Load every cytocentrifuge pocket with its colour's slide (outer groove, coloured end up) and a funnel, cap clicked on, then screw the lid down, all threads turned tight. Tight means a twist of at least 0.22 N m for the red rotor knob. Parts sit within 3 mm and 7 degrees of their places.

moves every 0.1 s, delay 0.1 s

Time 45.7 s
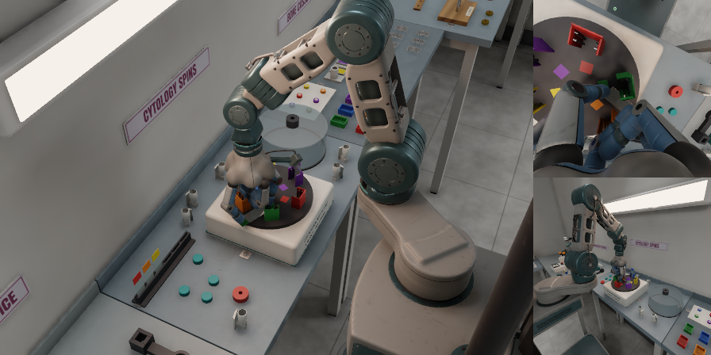C544 R487736470504599489423496437057t500460658i477500596m500537658r516500628e533621463

R495501496t500508498
R496500497
R497500498t500499501
R498500499t500495501
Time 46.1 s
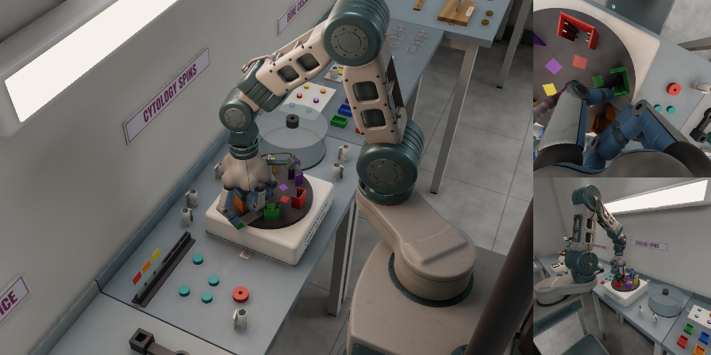C544 R485737469504599489423496437049t500469656i477500596m500537658r516500628e532621462

R499500499t500495501
Rt500493501
Rt500493502
R500498500t500492502
R501496501t500494502
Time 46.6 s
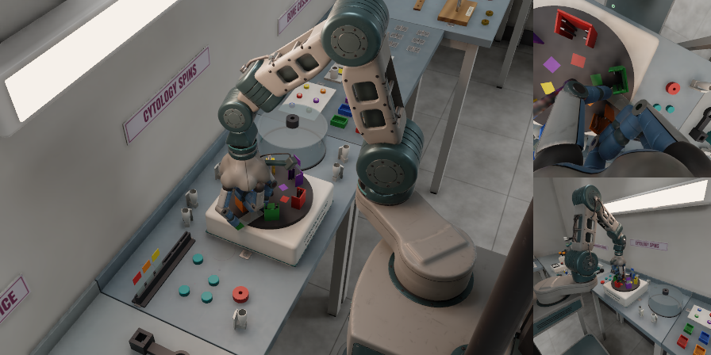C544 R484737468503599489423496437055t500463657i477500596m500537658r516500628e531621462

R500491501t500499500
R500487500t500504499
R500487500t500506499
R500490500
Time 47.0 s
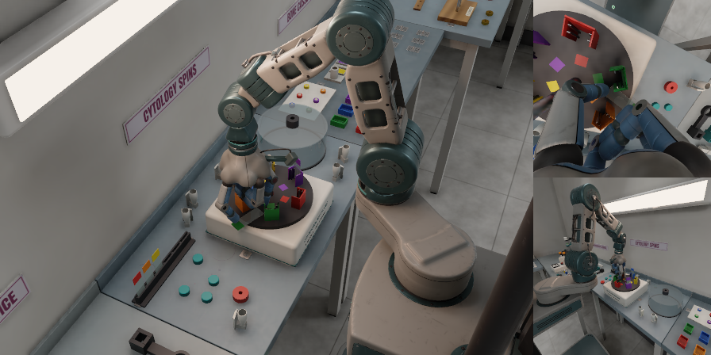C544 R484733469503599489423496437059t500459659i477500596m500537658r516500628e534620461

hold
hold
hold
hold
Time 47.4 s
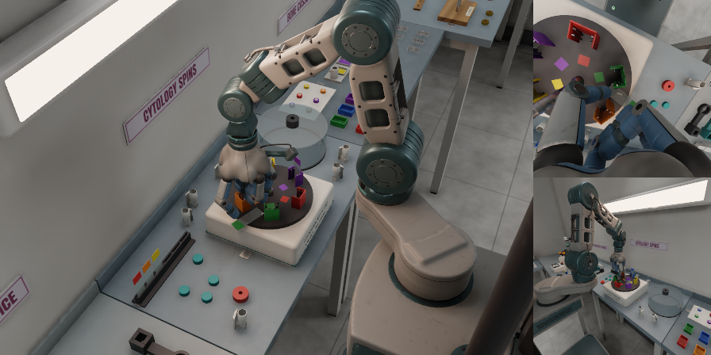C544 R484731469503599489423496437055t500463658i477500596m500537658r516500628e535620461

hold
Rt500515500m500490501
hold
Rt500512499m500489500
Rm500491499
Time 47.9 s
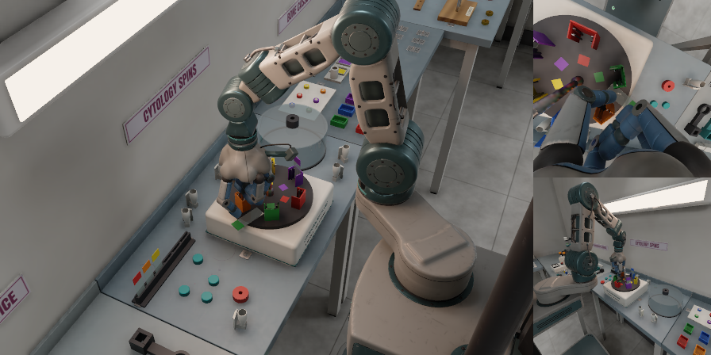C544 R484731469503599489423496437034t500476658i477500596m500529659r516500628e535620461

Rm500494499
hold
hold
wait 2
R499499499501500499500
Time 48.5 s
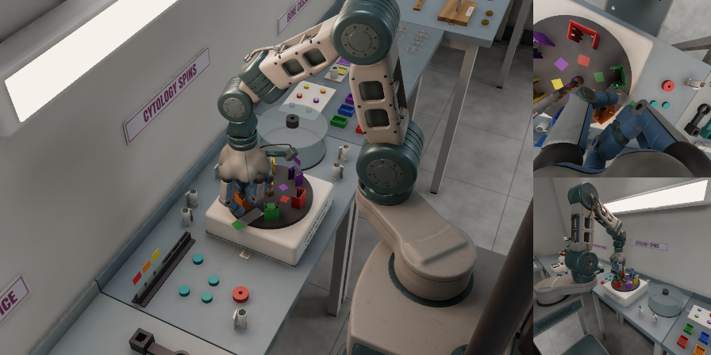C544 R484731469503599489423496437025t500478657i477500596m500522657r516500628e535620461

R499498498503500498500
R496497496506499494500
R494495495509499491500
R492495493512499489500
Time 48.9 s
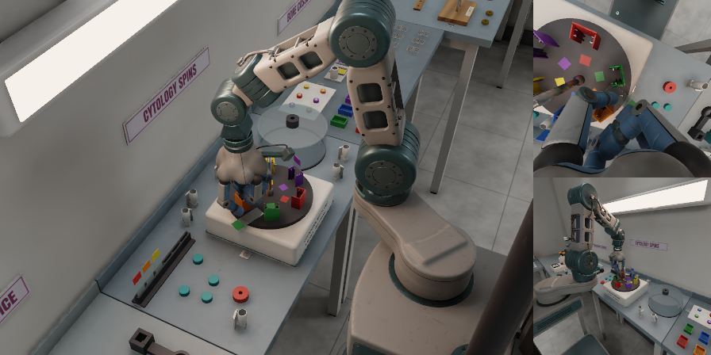C544 R484730468509599495423504436025t500478657i477500596m500522657r516500628e534620459

R492496492514498487500
R492499491515498486500
R491501491515498486500
R491503491515498487500
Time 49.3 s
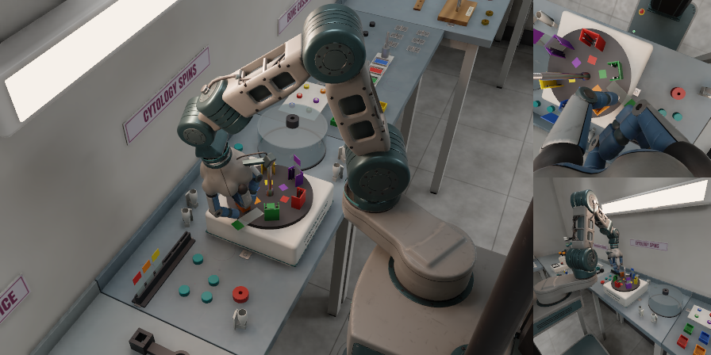C544 R481728465527595514428530438025t500478657i477500596m500522657r516500628e522622451

R491505491515499487500
R491508491515498487500
R492510492515498487500
R493510493514498488500
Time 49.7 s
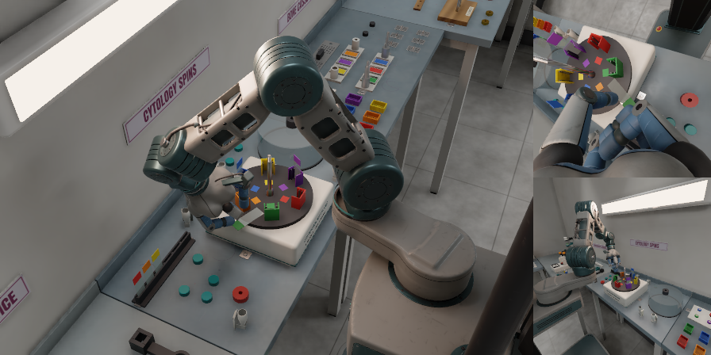C544 R477730462543584534437555445025t500478657i477500596m500522657r516500628e503629439

R494509494512499489500
R496506495508499492500
R498503497505499496500
hold
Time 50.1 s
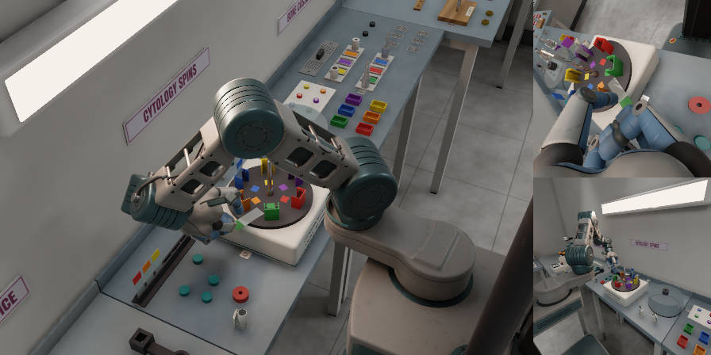C544 R475733460553571546446570453025t500478657i477500596m500522657r516500628e488639427

hold
hold
R500507501
R501512501
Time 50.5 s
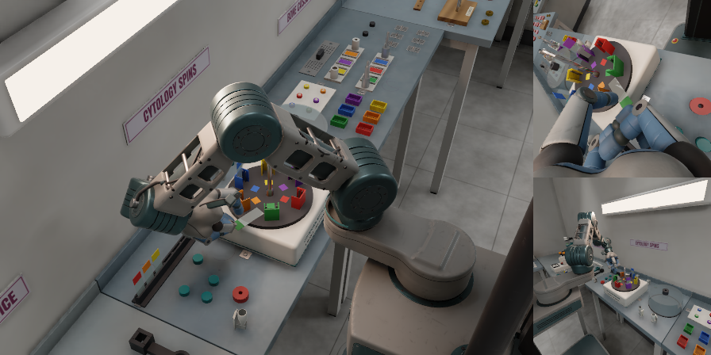C544 R475733460553571547447571454025t500478657i477500596m500522657r516500628e487640426

R501514502
R502513502
R504510503
R505506505
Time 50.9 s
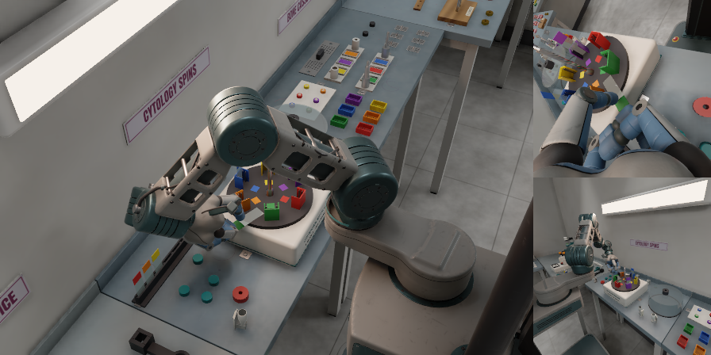C544 R476739461553570547447571454025t500478657i477500596m500522657r516500628e486643426

R505502506
R506501505
R505500503
R503499502
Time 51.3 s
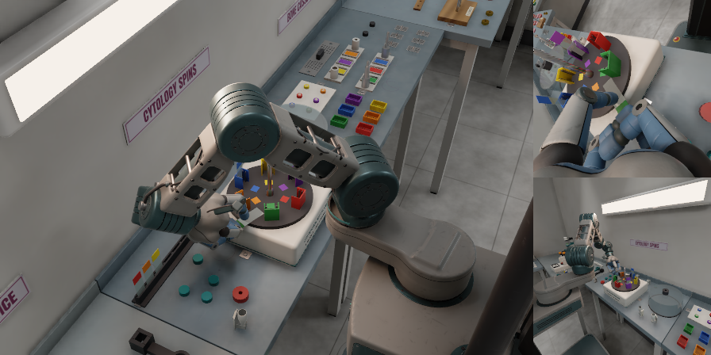C544 R478740463553571547447571454025t500478657i477500596m500522657r516500628e486642428

hold
R500500501
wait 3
R501499500
R501499501
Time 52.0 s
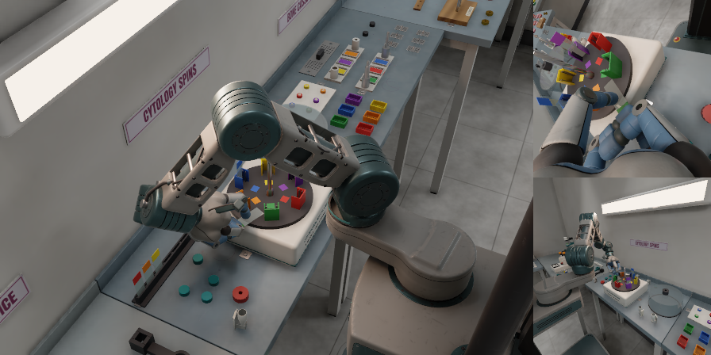C544 R479740463553571547447571454025t500478657i477500596m500522657r516500628e487642429

R501497501
R501496501
R501494500
R501492501
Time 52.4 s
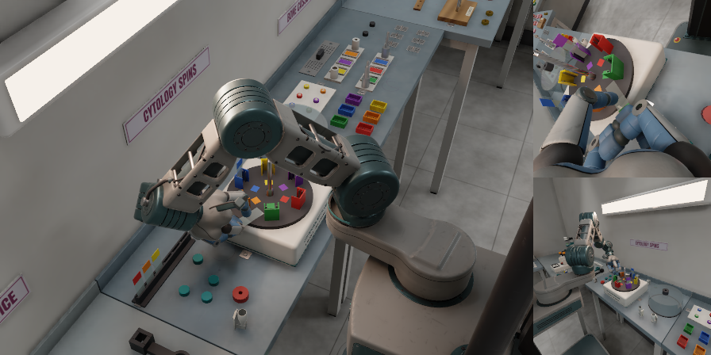C544 R479739464553571547447571454025t500478657i477500596m500522657r516500628e488641429

R501489501
R502488502
R503487502
R504488503
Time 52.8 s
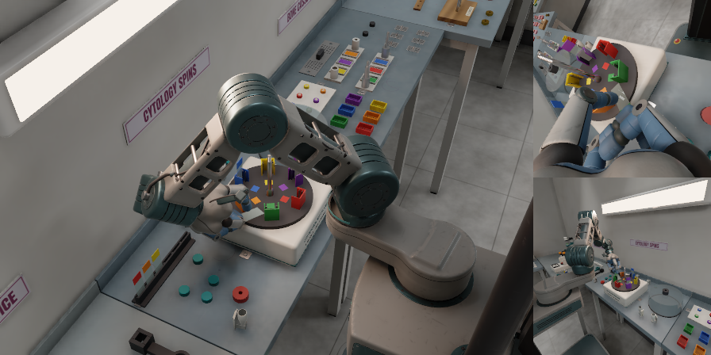C544 R480734464553571547447571454025t500478657i477500596m500522657r516500628e490639429

R504489504
R504490504
R504492503
R504494502
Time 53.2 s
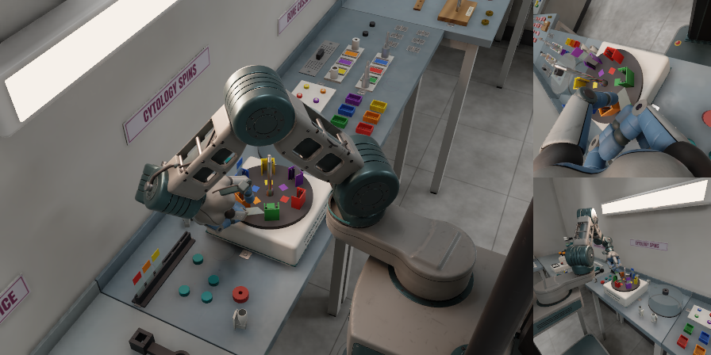C544 R481730466553571547446571453025t500478657i477500596m500522657r516500628e492636430

R502496502
R501498501
hold
R501500500
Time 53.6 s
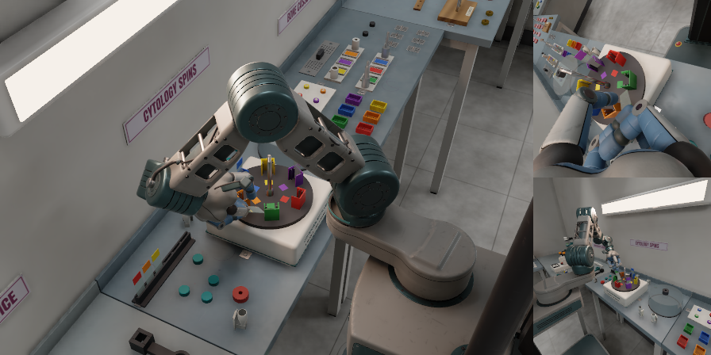C544 R482728466553571547447571454025t500478657i477500596m500522657r516500628e493635431

hold
hold
hold
Rt500514499m500491500
hold
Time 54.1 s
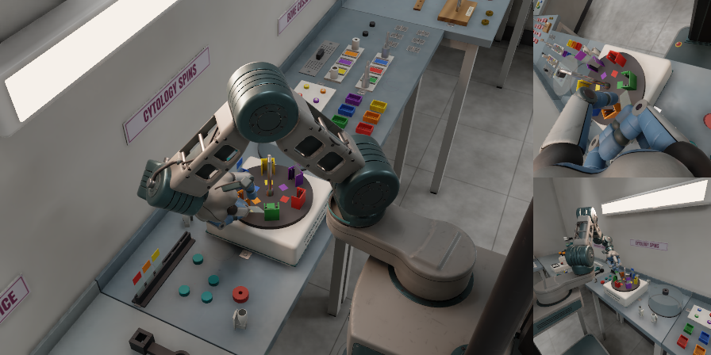C544 R483728466553571547447571454024t500478657i477500596m500522657r516500628e494635431

Rm500491500
Rm500491499
hold
Rm500496499
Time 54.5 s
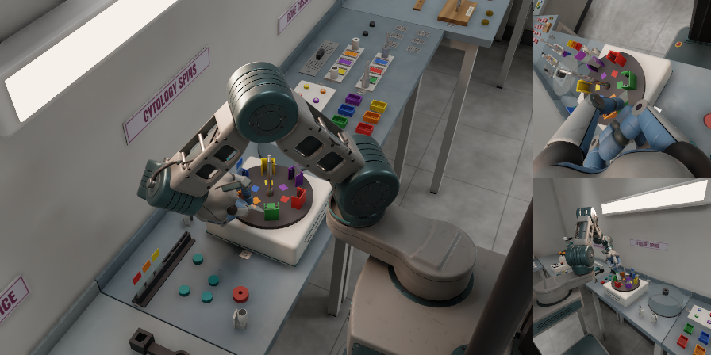C544 R483728466553571547447571454001t500492656i477500596m500512658r516500628e494635431

Rt500501500m500496498
Rm500494496
Rt500502500m500493495
Rt500503500m500492495
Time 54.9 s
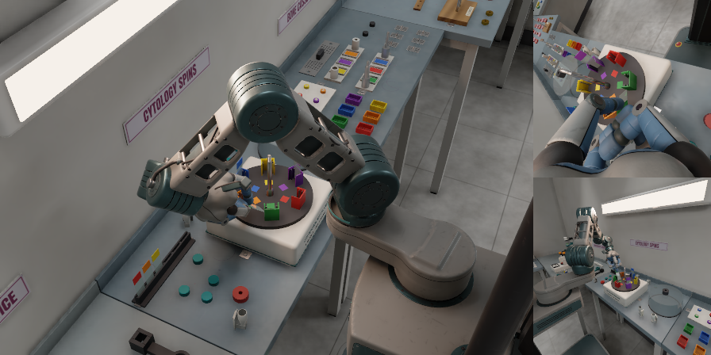C544 R483728466553571547447571454000t500491657i477500596m500508656r516500628e494635431

Rt500504499
Rt500505497
hold
R500498500
R500497500
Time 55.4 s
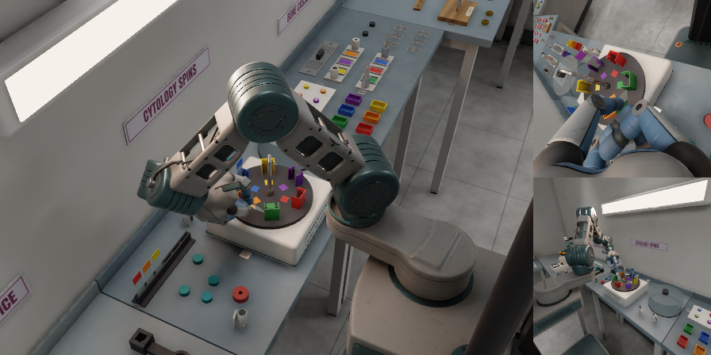C544 R483728466553571547447571454000t500492657i477500596m500508656r516500628e494635431

R500495500
R500493500
R500492500
R500494500
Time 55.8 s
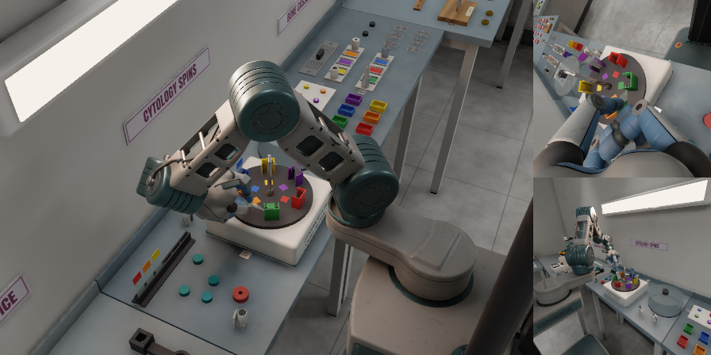C544 R483726466553571547447571454000t500492657i477500596m500508656r516500628e494634431

R500497501
hold
hold
hold
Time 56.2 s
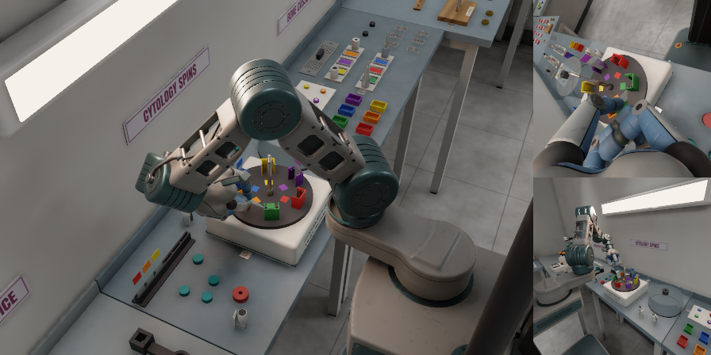C544 R483724466553571547447571454000t500492657i477500596m500508656r516500628e495633431

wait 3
R500494500
R500486500
R500475500500499500500
R502469499499498501500
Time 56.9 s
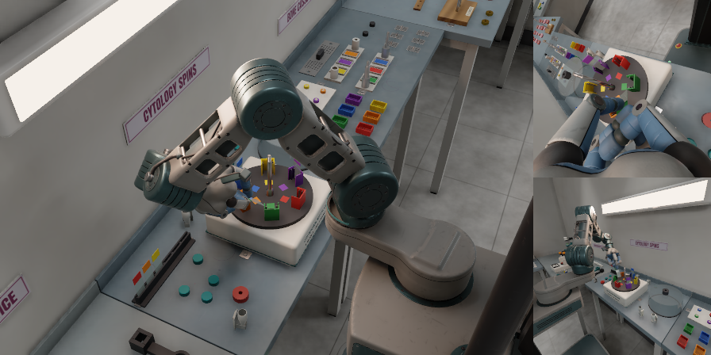C544 R482723467553571547447571454000t500492657i477500596m500508656r516500628e495632430

R505476499497494503500
R509488500494488506500
R514495501489481509500e563476526
R518497501485476511500
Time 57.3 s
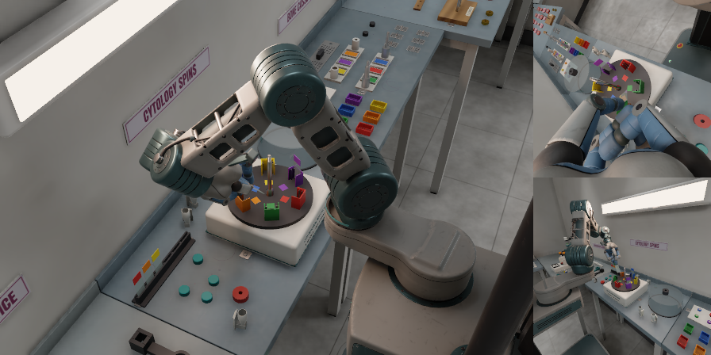C544 R484713466545576548448566445000t500492657i477500596m500508656r516500628e506625432

R520498502482474511500
R519499502480473510500
R517500505478473508500
R516499509478473506500
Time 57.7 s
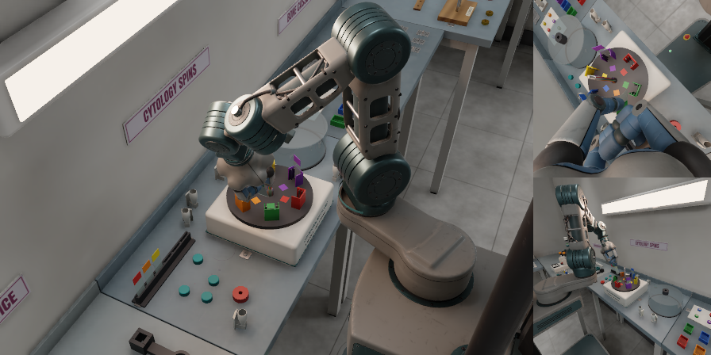C544 R491712467516591539466542416000t500492657i477500596m500508656r516500628e539617447

R513499507479475504500
R510499503482479502500
R507498500488486501500
R503498499493492500500
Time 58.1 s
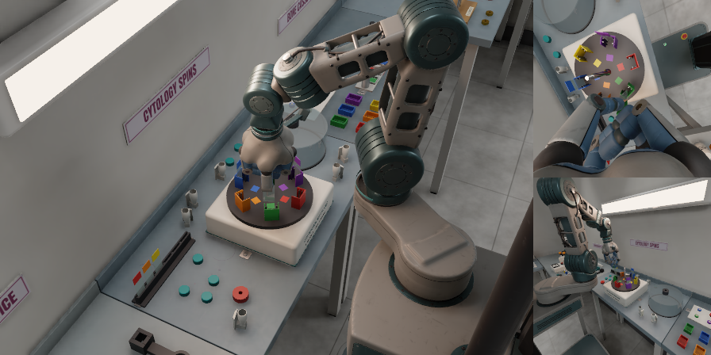C544 R496713468500599514498514401000t500492657i477500596m500508656r516500628e561618455

R501500499
hold
R500500501499500500500
hold
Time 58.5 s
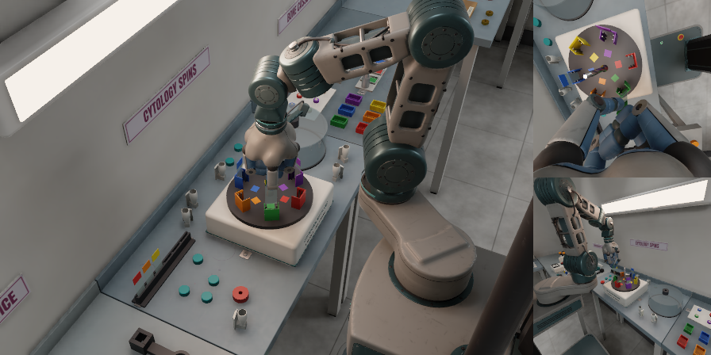C544 R497712468500600508505508400000t500492657i477500596m500508656r516500628e562618455

R500500500
hold
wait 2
R500502498
R500505497500501499500
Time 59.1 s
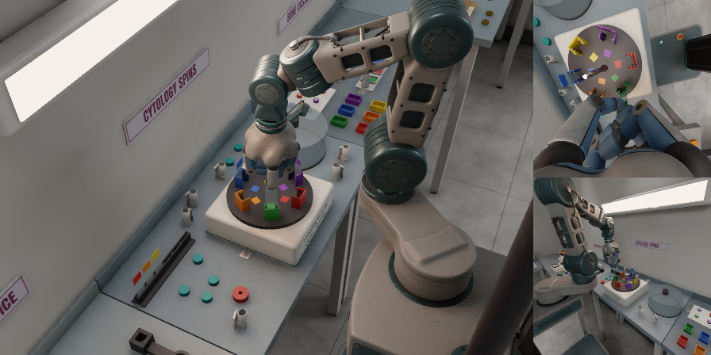C544 R497712468500600507505507400000t500492657i477500596m500508656r516500628e562618455

R500507498
R500509499
R500512500
R500515500
